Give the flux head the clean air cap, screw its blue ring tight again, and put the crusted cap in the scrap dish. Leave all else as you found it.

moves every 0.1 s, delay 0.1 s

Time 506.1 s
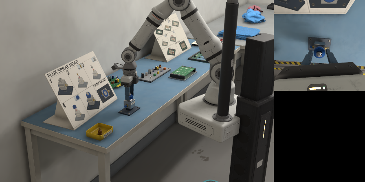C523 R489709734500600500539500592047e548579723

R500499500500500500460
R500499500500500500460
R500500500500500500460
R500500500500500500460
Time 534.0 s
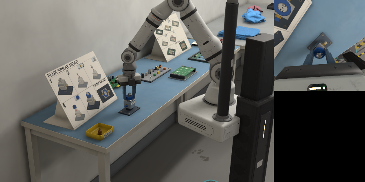C523 R489710734500600500595500533038e547579723

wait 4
R500498500
hold
hold
R500498500500523500500
R500498500500546500500
R500498500500560500500
R500498500500560500500
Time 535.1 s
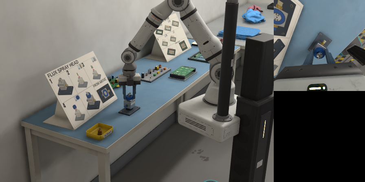C523 R489710734500600500600500494038e547579723

R500498500500561500500
R500498500500561500500
R500498500499561500500
R500498500499560500500
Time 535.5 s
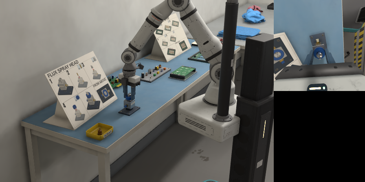C523 R489710734500600500553500415038e547579723

R500498500499560500500
R500498500499561500500
R500498500499561500500
R500498500499561500500
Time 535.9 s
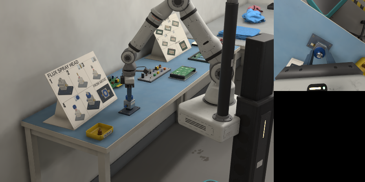C523 R489710734500600501473501404038e547579723

R500498500499561501500
R500498500499561501500
R500498500499560501500
R500498500499560501500
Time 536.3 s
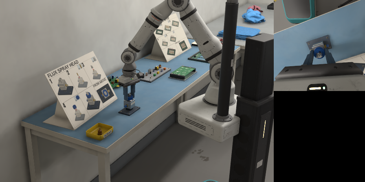C523 R489710734501600501415501447038e547579723

R500498500499561501500
R500498500499561501500
R500498500499561501500
R500498500500560501500
